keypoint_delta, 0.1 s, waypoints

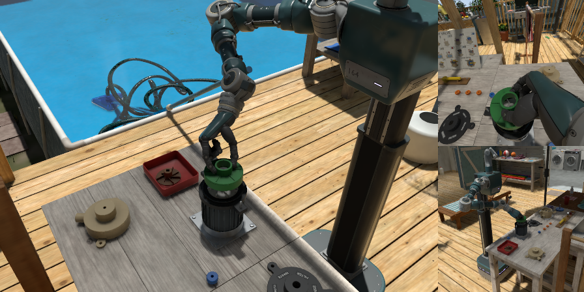R 10 644 738, 27 73 -63, -93 1 -38, 23, tips 15 21 124, 15 72 125, 6 45 63, -10 42 56, -22 42 51. Base. Camera 856, 0 62 79, 100 0 0

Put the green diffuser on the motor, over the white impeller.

R490523495500498501527502513t502520496i502481495m500500500r500500500l500500500 B500500500
